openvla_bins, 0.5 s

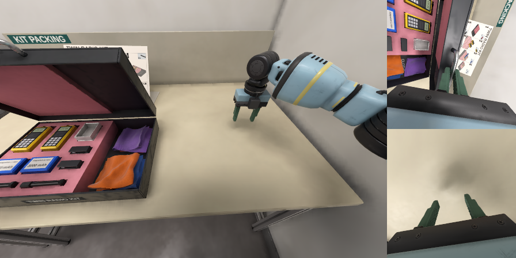R 209 -46 539, 0 71 71, 100 2 -2, 61. L -393 -156 234, -5 -1 100, -5 -100 -1, 10. Base. Head 0 45. Camera 422, 0 -71 -71

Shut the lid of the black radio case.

128 128 128 128 128 128 141 130 149 121 128 128 128 17 128 128 128 128 128
